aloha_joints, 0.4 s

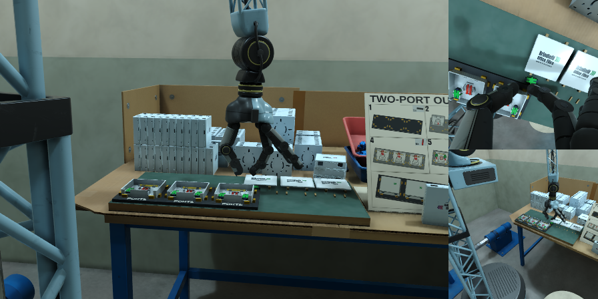R joints -3 71 -6 103 47 9 7, 632 -8 82, -1 2 -100, 61 -79 -3, 16, tips 0 -21 176, 30 125 157, 0 18 178, -30 125 157. Torso joints 799. Base. Camera -257 -421 339, 86 46 -21, 47 -88 1
[-0.060, 1.238, -0.099, 1.806, 0.815, 0.161, 0.127, 0.10, 0.000, -0.021, 0.176, 0.030, 0.125, 0.157, 0.000, 0.018, 0.178, -0.030, 0.125, 0.157, 0.799, 0.000, 0.000, 0.000]

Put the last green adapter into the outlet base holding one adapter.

[-0.064, 1.271, -0.129, 1.761, 0.868, 0.169, 0.204, 0.10, 0.000, -0.021, 0.176, 0.030, 0.125, 0.157, 0.000, 0.019, 0.178, -0.030, 0.125, 0.157, 0.799, 0.000, 0.000, 0.000]
